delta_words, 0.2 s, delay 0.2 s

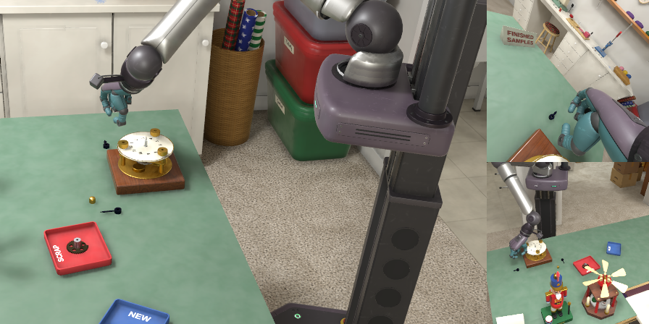R -223 887 1527, -1 100 3, -57 -3 82, 12, tips 17 28 106, 18 66 108, 6 44 74, -10 40 66, -22 39 59. Base. Camera 977, 6 54 84, 99 -11 0

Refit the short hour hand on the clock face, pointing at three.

R left 20 down 51 away 18 tipnear 1 ccw 40 open 1t500500501i500500500m500500500r500500501l500500500
